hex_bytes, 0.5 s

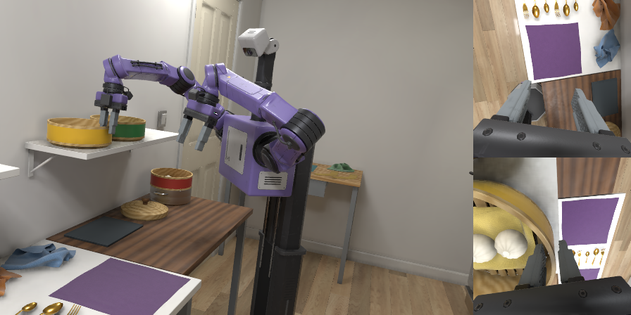R -410 225 1468, -3 99 -17, 98 0 -20, 23. L -115 208 1293, -26 95 -15, -80 -13 58, 64. Base. Camera 1457, 2 18 98, 99 -11 0

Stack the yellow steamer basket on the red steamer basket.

81B7FC88A800800800C1C800800800800800800509800800800
